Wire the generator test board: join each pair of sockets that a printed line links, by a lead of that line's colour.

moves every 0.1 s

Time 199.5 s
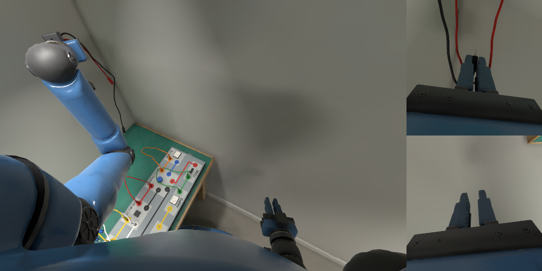C555 R564663293513549586401500515018e545614166 L397564381454529584412500452010e428626319

hold
hold
hold
hold
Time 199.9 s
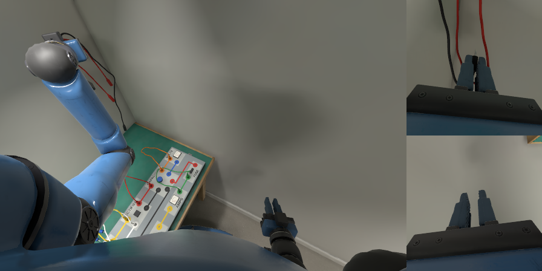C555 R564663293513549586401500515018e545614166 L397564381454529584412500452010e428626319

hold
hold
hold
hold
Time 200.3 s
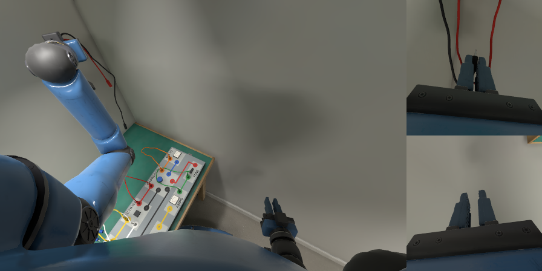C555 R564663293513549586401500515018e545614166 L397564381454529584412500452010e428626319

hold
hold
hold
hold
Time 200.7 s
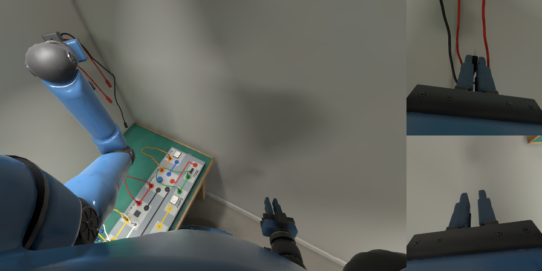C555 R564663293513549586401500515018e545614166 L397564381454529584412500452010e428626319

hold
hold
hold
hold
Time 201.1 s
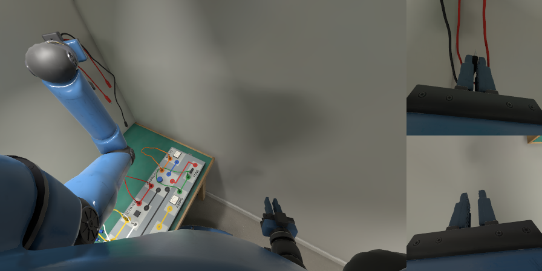C555 R564663293513549586401500515018e545614166 L397564381454529584412500452010e428626319

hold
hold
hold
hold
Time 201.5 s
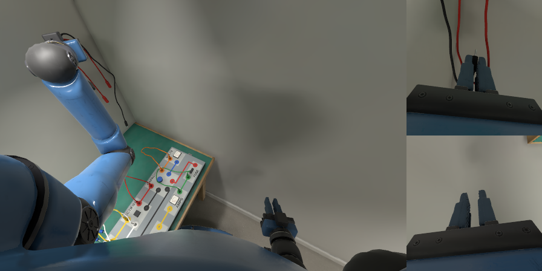C555 R564663293513549586401500515018e545614166 L397564381454529584412500452010e428626319

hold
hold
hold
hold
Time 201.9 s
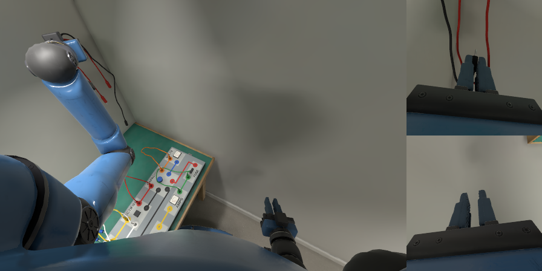C555 R564663293513549586401500515018e545614166 L397564381454529584412500452010e428626319

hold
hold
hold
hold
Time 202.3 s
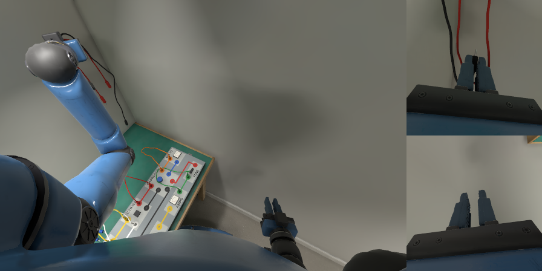C555 R564663293513549586401500515018e545614166 L397564381454529584412500452010e428626319

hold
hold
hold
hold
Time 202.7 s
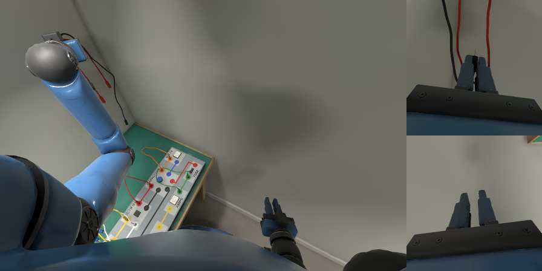C555 R564663293513549586401500515018e545614166 L397564381454529584412500452010e428626319

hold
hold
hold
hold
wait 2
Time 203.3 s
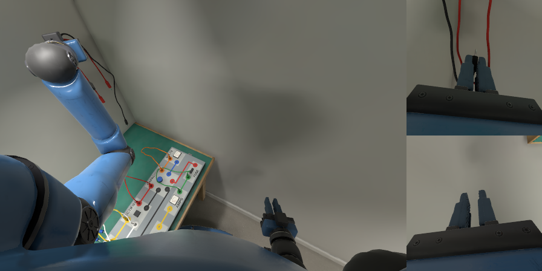C555 R564663293513549586401500515018e545614166 L397564381454529584412500452010e428626319

R500498500 L500498500
R500493500e499493500 L500493500e499493500
R500485500e499484500 L500484500e499485499
R500478500e500478500 L500477499e499478500
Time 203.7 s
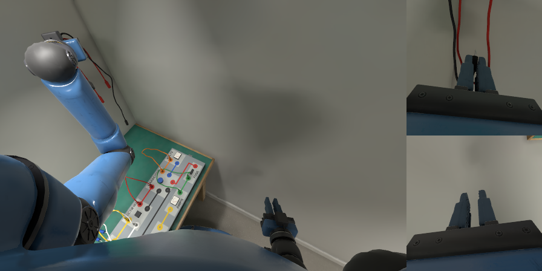C555 R564663293513549586401500515018e544614166 L397564381454529584412500452010e428626319

R500475499e500477499 L500475499e499476501
R500476499e500478499 L501476499e499477501
R500481500e500480500 L500481500e500481498
R500489501e500486501 L500489500e501488496
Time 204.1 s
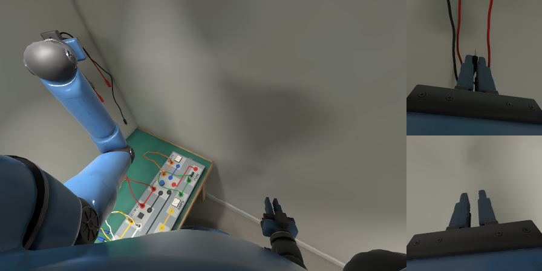C555 R564663293513549586401500515018e544615166 L397564381454529584412500452010e428627319

hold
hold
hold
R500499499
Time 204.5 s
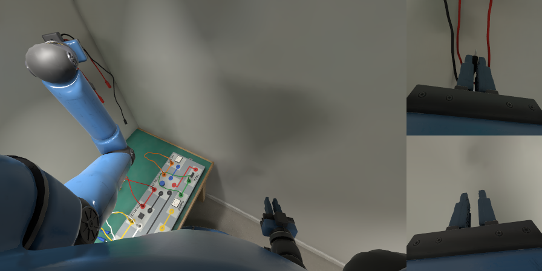C555 R564663293513549586401500515018e544615166 L397565381454529584412500452010e428626319

hold
L501503501500501499500
L502514503499504498500
L502527505497507498500
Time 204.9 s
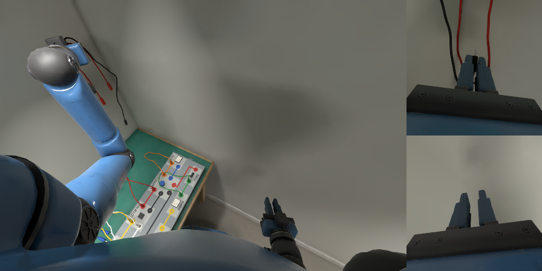C555 R564663293513549586401500515018e544614166 L398569382458531585410501456010e428628317

L503539507495510498500
L505548508494511498500
L505552509494512498500
L506552509494512498500
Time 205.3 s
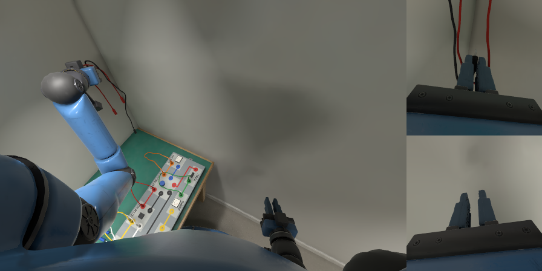C555 R564663293513549586401500515018e545614166 L400590386474540588404500472010e429638304

L506552509493512498500
L506553509493513498500
L506553509493513499500
L505551508492513499500
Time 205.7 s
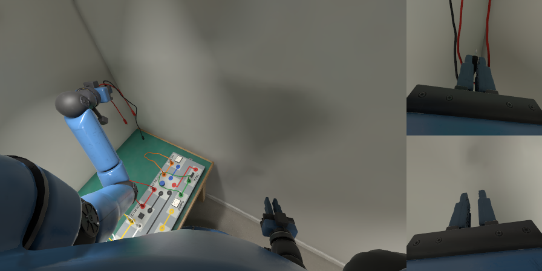C555 R564663293513549586401500515018e545614166 L402614390492550586400500491010e431645293

L504548506490513499500
L503543504489514500500
L501536502488514501500
L500531501487513501500
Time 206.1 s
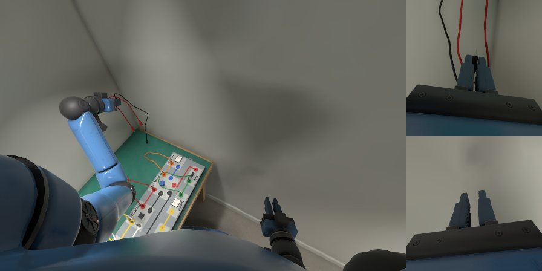C555 R564663293513549586401500515018e545614166 L403632391509564576401500512010e430645292

L500528500487513502500
L500525499487513503500
L500524498487512503500
L500524498488512504500
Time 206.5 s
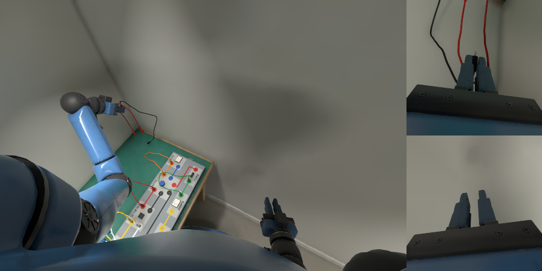C555 R564663293513549586401500515018e545614166 L403644391520578560405500531010e426641297

L499524499488513505500
L499524498487513505500
L498522498488512506500
L498520498488512507500
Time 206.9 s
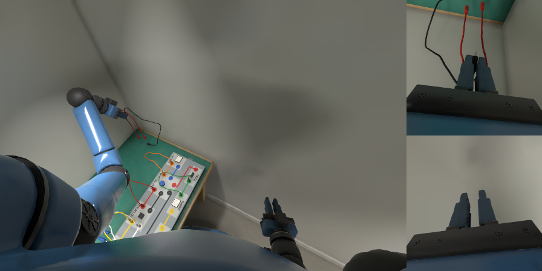C555 R564663293513549586401500515018e545614166 L403653390523588542412500547010e424637303

L497518496488512508500
L496516496488511508500
L496515495489511508500
L495514494489511509500
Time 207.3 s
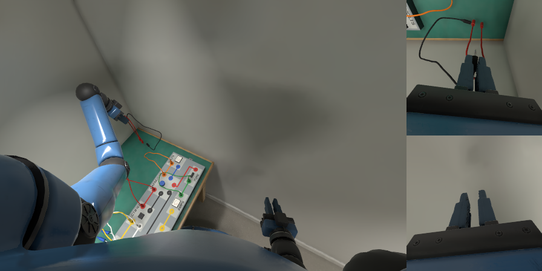C555 R564663293513549586401500515018e545614166 L401662388516597519423500564010e424633309

L494512494489511510500
L494511494489511511500
L493510494490511511500
L493510493490511511500
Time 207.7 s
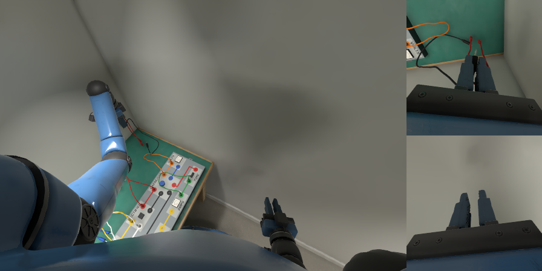C555 R564663293513549586401500515018e545614166 L398667386502600502435500576010e426630313

L493510492491510512500
L493509493491510513500
L492509492491510513500
L492509492492510513500
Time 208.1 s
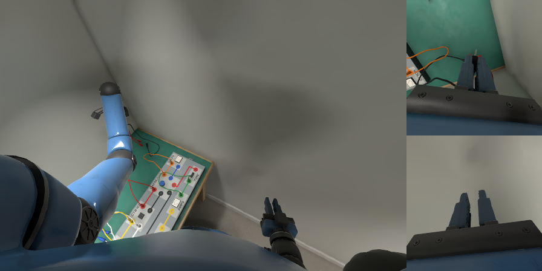C555 R564663293513549586401500515018e545614166 L394671382482598489447500585010e429630315

L492511492493510513500
L493511492493509514500
L492511491493509515500
L491513490493509515500
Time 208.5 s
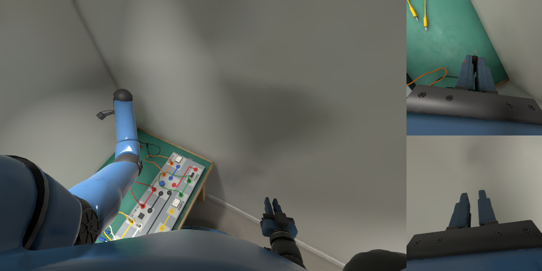C555 R564663293513549586401500515018e545614166 L391676378460590482460500592010e434633313

L490515489494508515500
L489516489495507516500
L488517489495505517500
L488519487494504517500
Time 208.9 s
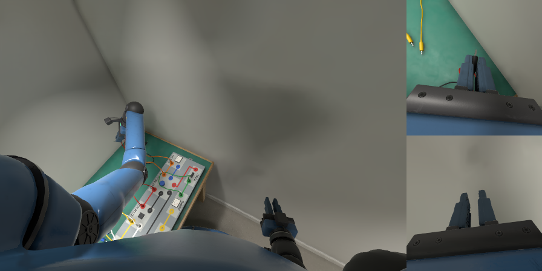C555 R564663293513549586401500515018e545614166 L386684374438575480469500595010e439638308

L487519486494504517500
L486519484495504517500
L485516481496504517500
L485511478496504517500
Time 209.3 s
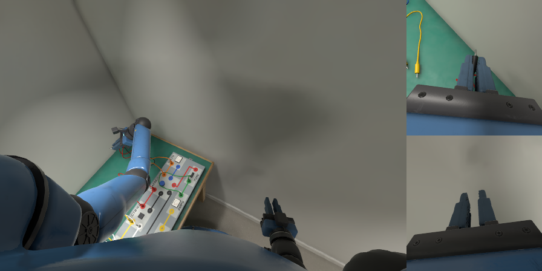C555 R564663293513549586401500515018e545614166 L380692366419555479475500597010e441642302

L486506476496504515500
L487501477497504513500
L488498479498503511500
L492497484499502508500
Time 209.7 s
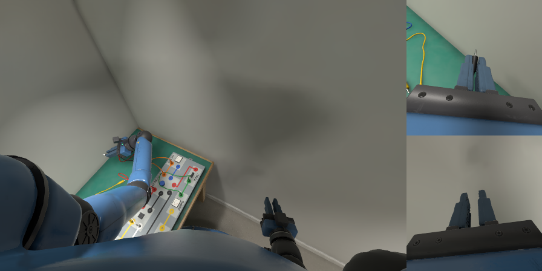C555 R564663293513549586401500515018e545614166 L374692356410538481480500598010e442646293

L496498492
hold
L500500500499500500500
hold
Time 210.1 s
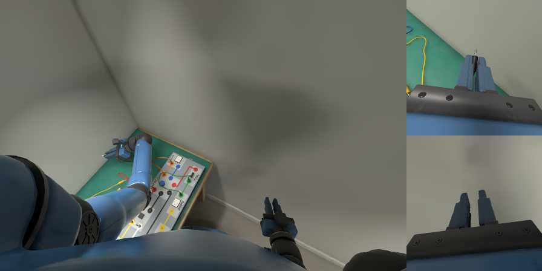C555 R564663293513549586401500515018e545614166 L374692355409537482480500598010e443647291

hold
hold
L495499490500499500500
L490499480500498500500
L485499470501497499500
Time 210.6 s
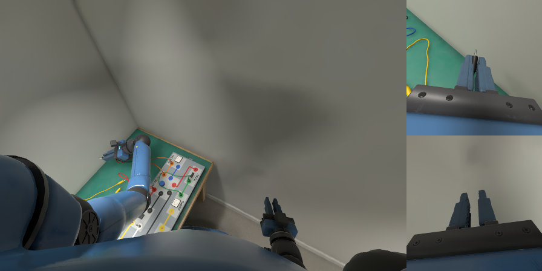C555 R564663293513549586401500515018e545614166 L371692351409537480479500598010e442649287

L481498464501496499500
L480498460500496499500
L480499460500496499500
L482499464500496500500
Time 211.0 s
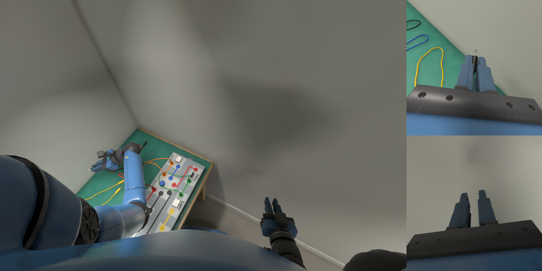C555 R564663293513549586401500515018e545614166 L363691334411539476473500596010e443652275

L484498468500496500500
L487498475
L490499481500498499500
L495500489
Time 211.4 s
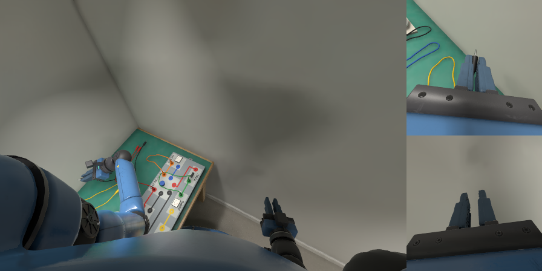C555 R564663293513549586401500515018e545614166 L357691322413540472469500595010e444653269

hold
hold
hold
hold
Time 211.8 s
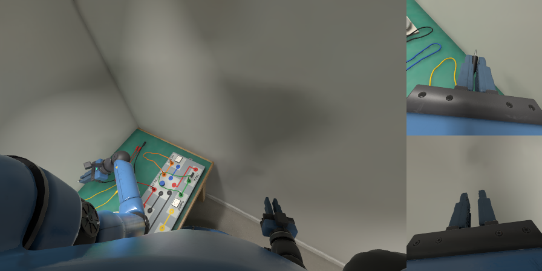C555 R564663293513549586401500515018e545614166 L357691322413540472469500595010e444653268

hold
hold
hold
hold
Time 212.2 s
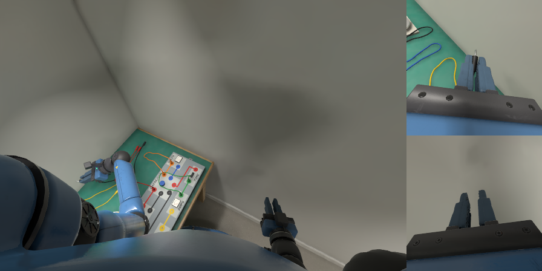C555 R564663293513549586401500515018e545614166 L357691322413540472469500595010e444653268

hold
L502489503500501501500
L505476507499502502500
L508466511499502503500
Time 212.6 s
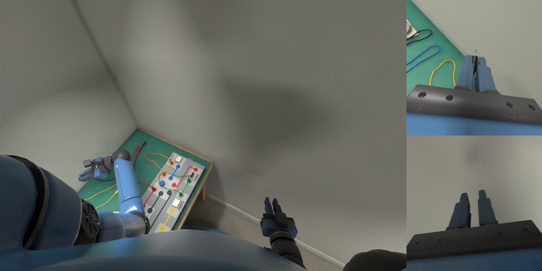C555 R564663293513549586401500515018e545614166 L358686323412539473470500596010e444653268

L510459513499503504500
L510454514499504505500
L511453515498504505500
L511453516498504504500
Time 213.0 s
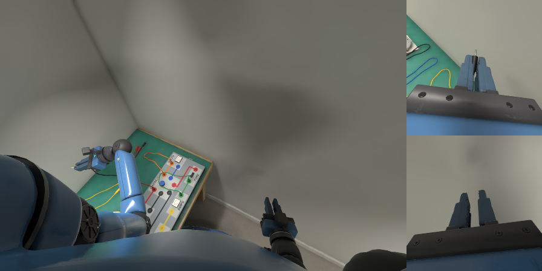C555 R564663293513549586401500515018e545614166 L362666329408533477476500597010e445653269

L512453516499505504500
L513454517500505504500
L514454518500506504500
L515455519499507504500
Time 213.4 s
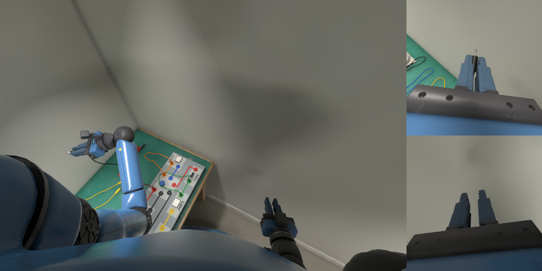C555 R564663293513549586401500515018e545614166 L368646337405527485484500599010e445653272

L515455519499507504500
L515454518500506504500
L515454517500505504500
L514453516500505504500
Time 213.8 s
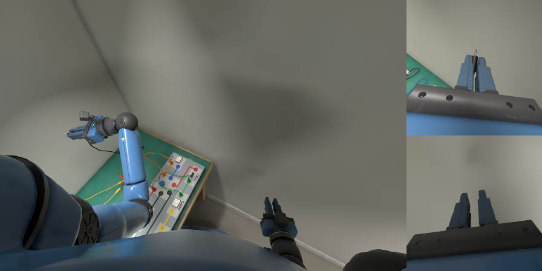C555 R564663293513549586401500515018e545614166 L375626345403522493493500600010e445651280

L512453514500505504500
L512453513500504504500
L512454512500503504500
L511458511500503503500
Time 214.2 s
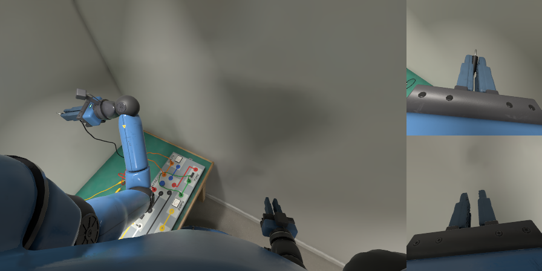C555 R564663293513549586401500515018e545614166 L381605351401516500499500600010e446647291

L509464510500503503500
L507470508
L505477506500501502500
L502488503500501501500
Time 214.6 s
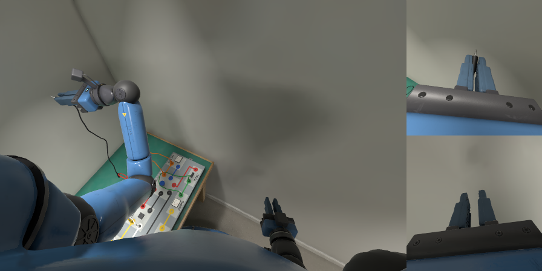C555 R564663293513549586401500515018e545614166 L384592355401513502502500600010e446643300

hold
L500499500
hold
hold
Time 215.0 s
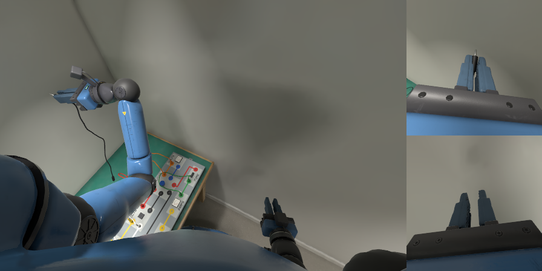C555 R564663293513549586401500515018e545614166 L384591355401513503503500600010e446643300

hold
hold
hold
hold
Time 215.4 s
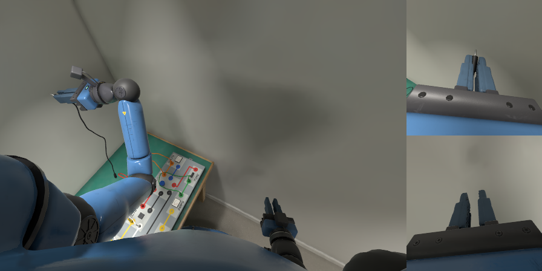C555 R564663293513549586401500515018e545614166 L384591355401513503503500600010e446643300

hold
hold
hold
hold
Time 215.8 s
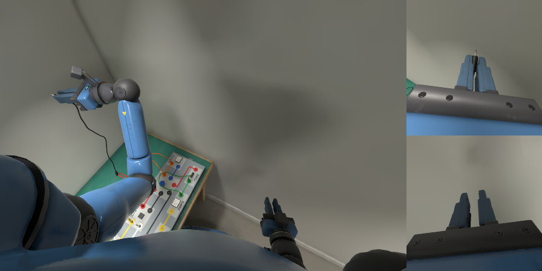C555 R564663293513549586401500515018e545614166 L384591355401513503503500600010e446643300

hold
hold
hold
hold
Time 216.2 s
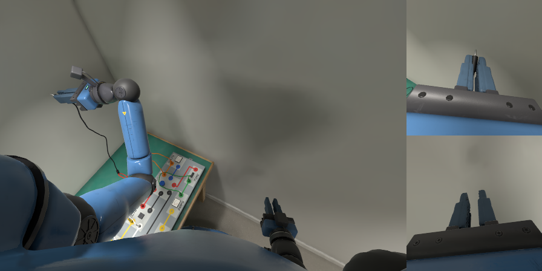C555 R564663293513549586401500515018e545614166 L384591355401513503503500600010e446643300

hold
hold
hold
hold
